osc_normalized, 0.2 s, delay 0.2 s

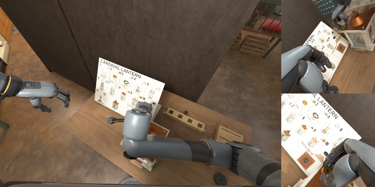R 393 7 1064, 3 0 -100, 97 -23 3, 17, tips 17 28 123, 25 61 124, 6 62 125, -14 43 56. L 385 330 1168, -1 0 -100, -50 87 1, 45, tips 17 -16 123, 26 -77 125, 6 -77 125, -13 -40 66. Base. Head 1 53. Camera 125 3 1600, 60 1 -80, 2 -100 0

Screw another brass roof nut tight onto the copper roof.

[-0.003, 0.000, 0.017, -0.010, 0.000, 0.577, 0.50, -0.001, -0.015, 0.001, 0.001, 0.021, 0.002, 0.000, 0.023, 0.001, 0.000, 0.000, 0.000, 0.000, 0.000, 0.000, 0.000, 0.000, 0.000, 0.07, 0.000, 0.000, 0.000, 0.000, 0.000, 0.000, 0.000, 0.000, 0.000, 0.000, 0.000, 0.000, 0.000, 0.000, 0.000, 0.000, 0.000]
